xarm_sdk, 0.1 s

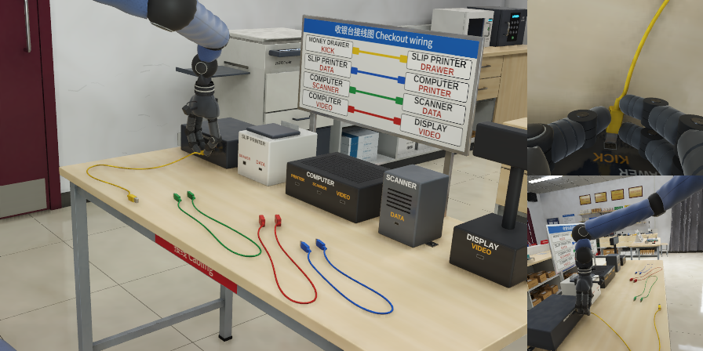R 731 -411 859, 8 8 -99, 0 100 8, 7, tips 0 -16 176, 15 13 178, -15 15 178. Base. Camera -624 -1896 1426, 70 64 -31, 68 -73 4
arm.set_servo_cartesian([730.9, -410.8, 858.9, 175.4, 4.3, 179.8])
arm.set_gripper_position(40)
arm.move_thumb(0.0, -15.7, 176.5)
arm.move_index(15.2, 13.5, 178.2)
arm.move_middle(-15.2, 14.6, 178.5)
base.move(0.0, 0.0, 0.0)

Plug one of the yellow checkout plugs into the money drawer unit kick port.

arm.set_servo_cartesian([735.5, -411.2, 859.1, 175.6, 4.6, 179.8])
arm.set_gripper_position(0)
arm.move_thumb(0.0, -1.6, 170.5)
arm.move_index(15.2, 2.2, 173.2)
arm.move_middle(-15.2, 2.4, 173.5)
